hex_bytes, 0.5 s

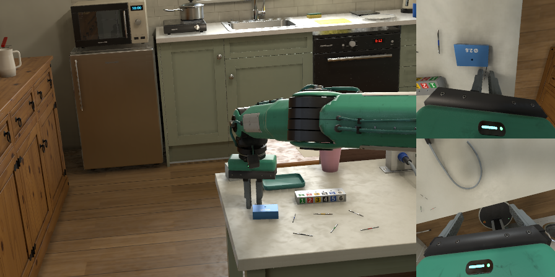R 672 354 1255, 0 100 0, 100 0 -1, 110. L 75 607 1347, 0 100 0, -98 0 21, 14. Camera 619, -2 31 95, 100 6 0

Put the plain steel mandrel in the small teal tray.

8007FF8008008008000007FE7F17B07EC7E9839FFF
